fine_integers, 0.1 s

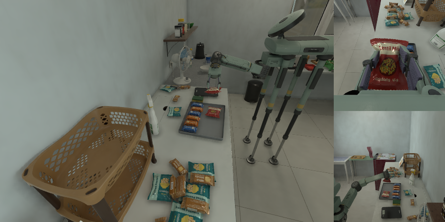R 648 593 1148, 0 81 -58, 100 0 0, 50. Base. Camera 669 1581 1627, 26 -79 -56, -96 -26 -7
64785,59274,114772,-16524,-16494,-8495,4995,0,0,0

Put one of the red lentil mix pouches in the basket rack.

64770,59298,114761,-16525,-16497,-8496,4955,0,770,0
